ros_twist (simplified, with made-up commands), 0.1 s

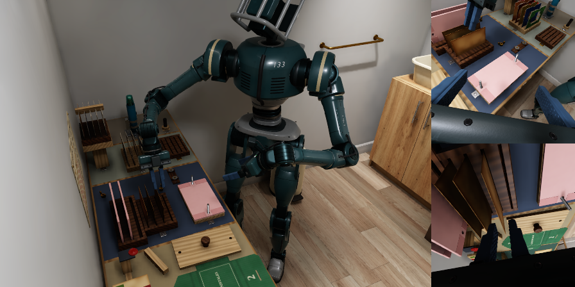R 531 -257 148, 34 31 -89, -70 72 -2, 19. L 427 2 223, -7 -82 -57, -99 13 -7, 110. Base. Camera 1362 322 980, -77 -32 -55, -38 92 -1

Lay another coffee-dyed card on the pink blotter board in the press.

right_twist: {linear: {x: 0.005, y: -0.005, z: 0.000}, angular: {x: 0.00, y: 0.00, z: 0.00}}
right_gripper: {position: 0.019}
left_twist: {linear: {x: 0.000, y: 0.000, z: 0.000}, angular: {x: 0.00, y: 0.00, z: 0.00}}
left_gripper: {position: 0.110}
cmd_vel: {linear: {x: 0.000, y: 0.000}, angular: {z: 0.00}}
